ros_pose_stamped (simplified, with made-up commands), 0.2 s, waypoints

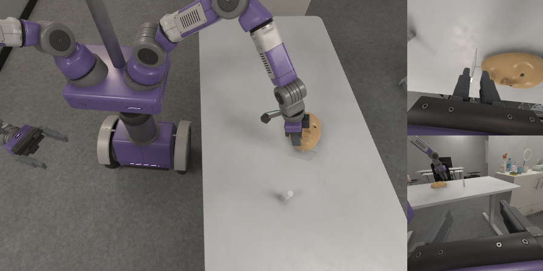R 401 -87 168, 22 97 -7, 97 -21 13, 94. L 255 708 105, 17 39 -90, -97 23 -9, 23. Camera 682 400 845, -49 -3 -87, -8 100 1
right_pose: {position: {x: 0.4012, y: -0.0870, z: 0.1682}, orientation: {x: -0.540, y: -0.493, z: -0.560, w: 0.389}}
right_gripper: {position: 0.0940}
left_pose: {position: {x: 0.2548, y: 0.7077, z: 0.1055}, orientation: {x: -0.613, y: 0.759, z: 0.101, w: 0.196}}
left_gripper: {position: 0.0229}

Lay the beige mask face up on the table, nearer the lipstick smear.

left_pose: {position: {x: 0.2580, y: 0.7108, z: 0.0935}, orientation: {x: -0.612, y: 0.759, z: 0.101, w: 0.196}}
